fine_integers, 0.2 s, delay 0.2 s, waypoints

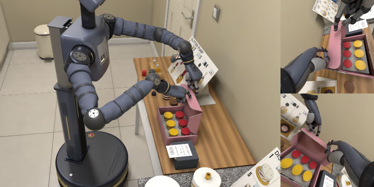R 574 -171 251, 23 11 -97, 87 42 25, 0, tips 33 78 95, 29 110 121, 5 40 64, -10 37 59, -22 38 55. L 609 3 227, -9 6 -99, -82 56 10, 0, tips 32 -78 94, 29 -110 122, 5 -40 64, -10 -38 59, -22 -37 54. Base. Camera 610 -1308 1187, -16 77 -62, 97 23 4
57362,-17075,25096,15856,25348,3262,0,3283,7800,9477,2915,10989,12093,548,4001,6389,-1001,3739,5878,-2213,3757,5469,60945,349,22700,14433,-27289,-1412,0,3215,-7842,9408,2870,-11017,12151,533,-4042,6423,-1028,-3770,5913,-2174,-3729,5446,0,0,0

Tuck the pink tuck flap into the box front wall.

51527,-18471,21096,14794,24686,5302,0,3282,7795,9474,2855,10911,12120,545,4002,6380,-1004,3746,5858,-2197,3758,5468,56548,-2760,21700,14554,-27319,-1378,0,3283,-7877,9396,2907,-11035,12114,536,-4043,6415,-1036,-3774,5911,-2142,-3734,5429,-4,0,2
